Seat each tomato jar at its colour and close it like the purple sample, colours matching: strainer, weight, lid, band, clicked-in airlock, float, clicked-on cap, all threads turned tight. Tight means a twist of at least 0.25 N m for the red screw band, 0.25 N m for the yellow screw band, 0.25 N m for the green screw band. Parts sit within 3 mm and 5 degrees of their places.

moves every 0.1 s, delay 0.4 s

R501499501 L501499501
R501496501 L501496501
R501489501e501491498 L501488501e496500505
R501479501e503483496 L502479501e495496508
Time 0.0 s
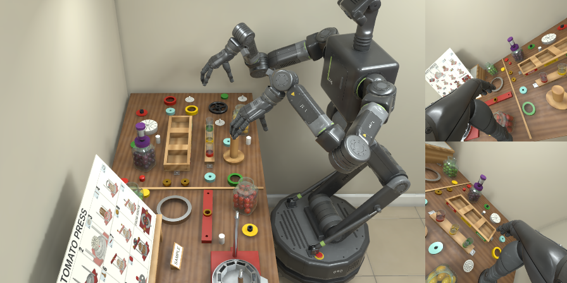C539 R510735646500600500402500480096t515488623i521606624m504606625r487607622l472604602e558745698 L536726551500600500598500520096t515512623i521394624m504394625r487393622l472396602e609714506

R501471501e504476495 L502472501e494491509
R502470501e502474495 L502470501e494487509
R501473500e502476495 L500472501e494486508
R500475500e502477496 L500474501e495486507
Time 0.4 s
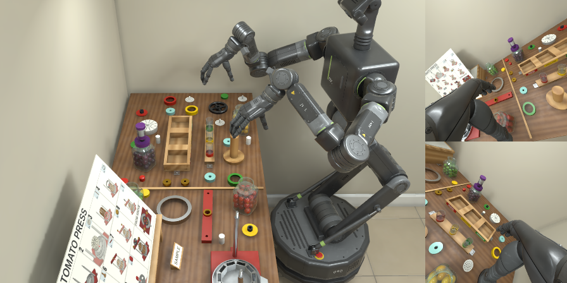C539 R510733646500600500402500480096t515488623i521606624m504606625r487607622l472604602e558744698 L536724551500600500598500520096t515512623i521394624m504394625r487393622l472396602e609714506

R500479501e503480498 L500479501e497488507
R501485501e504485501 L501485501e498493506
Le498500505
hold
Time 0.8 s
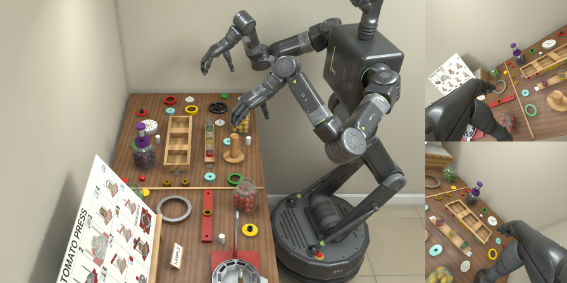C539 R510721646500600500402500480096t515488623i521606624m504606625r487607622l472604602e558734696 L536713551500600500598500520096t515512623i521394624m504394625r487393622l472396602e606710510

hold
hold
R501498501
hold
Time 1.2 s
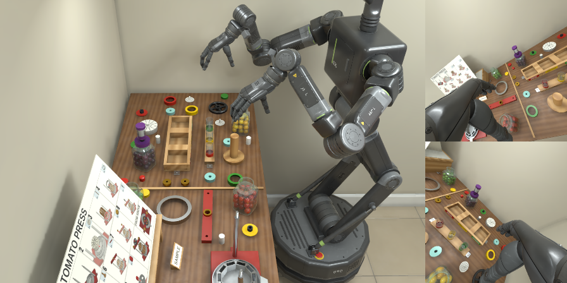C539 R510717646500600500402500480096t515488623i521606624m504606625r487607622l472604602e560727695 L536708551500600500598500520096t515512623i521394624m504394625r487393622l472396602e605706512

B502503501
R501499501 B505509502
B510517503
B514525505
L500501495 B519533507
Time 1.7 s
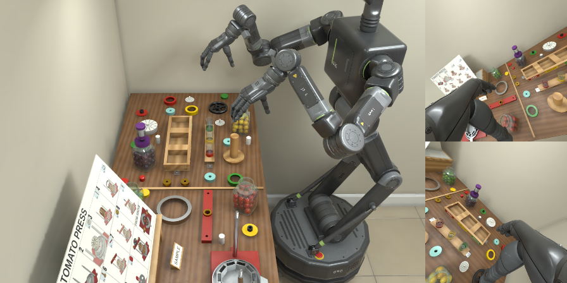C539 R510717646500600500402500480096t515488623i521606624m504606625r487607622l472604602e560727695 L536708551500600500598500520096t515512623i521394624m504394625r487393622l472396602e605707512

B522540509
B525546510
B528552511
B531555512
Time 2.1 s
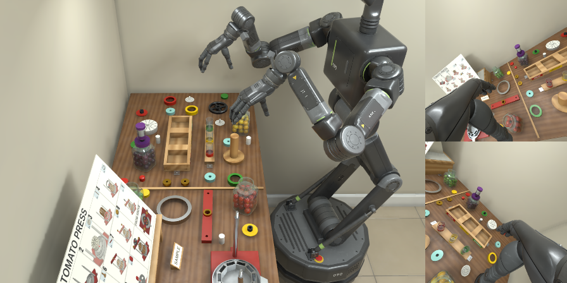C539 R508717642500600500402500479096t515488623i521606624m504606625r487607622l472604602e557727688 L535707547500600500598500521096t515512623i521394624m504394625r487393622l472396602e604707505

B533560513
B534562513
B535564513
B535564513
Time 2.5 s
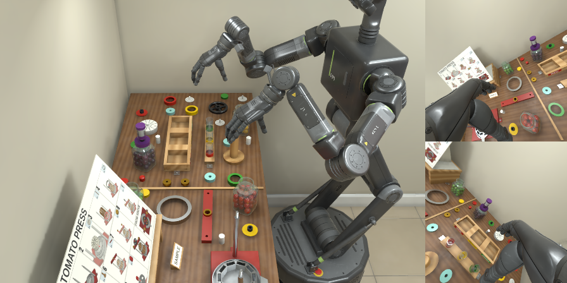C539 R501717615500600500403500476096t515488623i521606624m504606625r487607622l472604602e549727665 L531708520500600500597500524096t515512623i521394624m504394625r487393622l472396602e602707484

B535563514
B534562513
B534560513
B532558512
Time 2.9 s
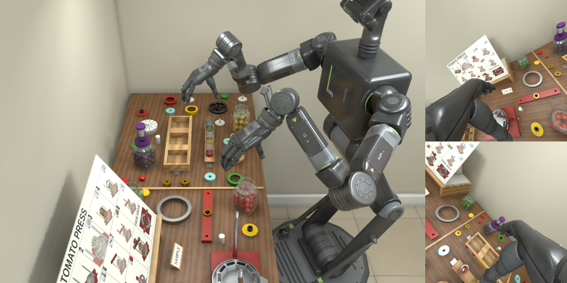C539 R493717581500600500404500473096t515488623i521606624m504606625r487607622l472604602e540727634 L526708488500600500596500527096t515512623i521394624m504394625r487393622l472396602e598707455

B529552512
B526547510
B523541509
B519534507
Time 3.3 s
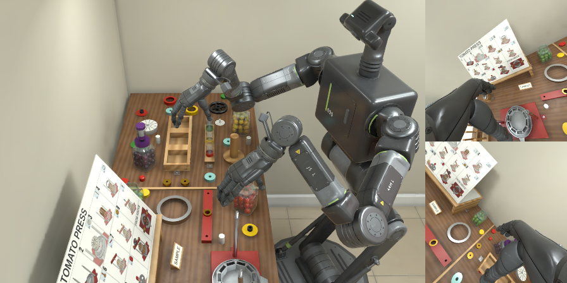C539 R487717547500600500405500469096t515488623i521606624m504606625r487607622l472604602e531727602 L524708455500600500595500531096t515512623i521394624m504394625r487393622l472396602e597707425

B515526506
B511519504
B506512502
hold
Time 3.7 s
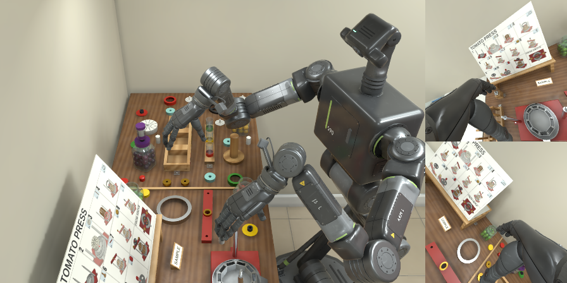C539 R483717520500600500406500466096t515488623i521606624m504606625r487607622l472604602e525728576 L522708429500600500594500534096t515512623i521394624m504394625r487393622l472396602e596707401

hold
hold
hold
hold
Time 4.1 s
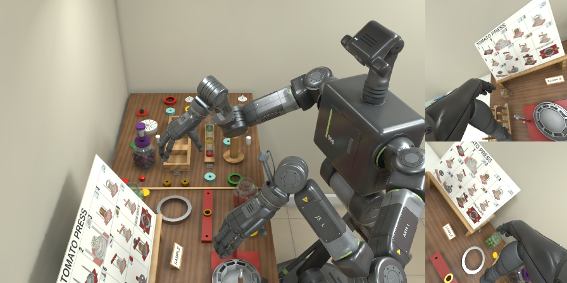C539 R481717509500600500406500465096t515488623i521606624m504606625r487607622l472604602e523728566 L522708419500600500594500535096t515512623i521394624m504394625r487393622l472396602e596707392

hold
hold
hold
hold
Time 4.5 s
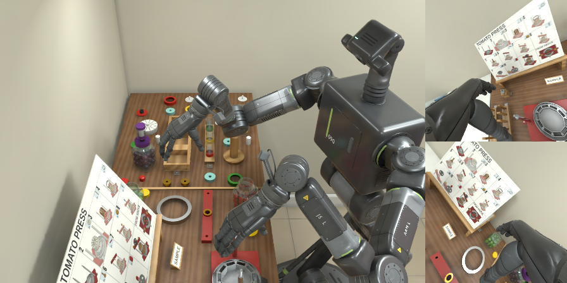C539 R481717510500600500406500465096t515488623i521606624m504606625r487607622l472604602e523727565 L522708420500600500594500535096t515512623i521394624m504394625r487393622l472396602e596707392

hold
hold
hold
Ri501500500r500495501
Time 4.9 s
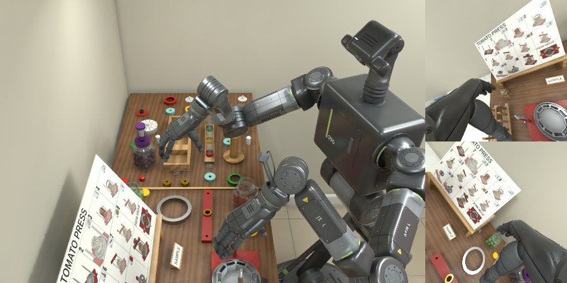C539 R481717509500600500406500465096t515488623i521606624m504606625r487607622l472604602e523727565 L522708419500600500594500535096t515512623i521394624m504394625r487393622l472396602e596707391

Rm501500500r500472499l501485506
Ri502500500m502500500r501440477l505454502
Rr502442452l507437477
Rr505468448l506454454
Rr502494469l504483458
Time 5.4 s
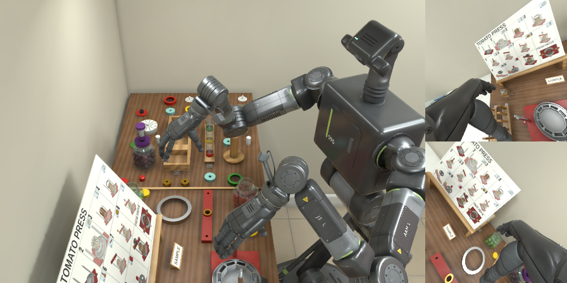C539 R481717509500600500406500465096t515488623i521606624m504606625r487606622l472604602e523727565 L522708419500600500594500535096t515512623i521394624m504394625r487393622l472396602e596707391

Rr500500490l501500481
Rr500500498l500502495
R499497501500501500500t500504501i500493501m500496500r500500498l501501497
R495493502500503500500t500510501i500487501m500490500e496492501
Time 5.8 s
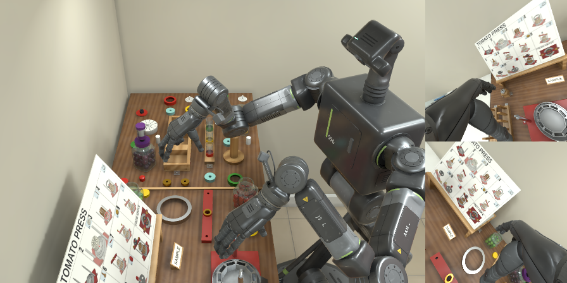C539 R481717509500600500406500465096t515488623i523605624m506606625r490541587l477545593e523727565 L522708419500600500594500535096t515512623i521394624m504394625r487393622l472396602e596707391

R488492503500506500500t500511501i501486501m500488500r500500499e493486505
R477498506500507500500t500512500i501489500m500488500e492483513
R468508508500507500500t500510500i500496500m500489500e495489513
R460518510500507500500t500506500i500497500m500495500e499497510
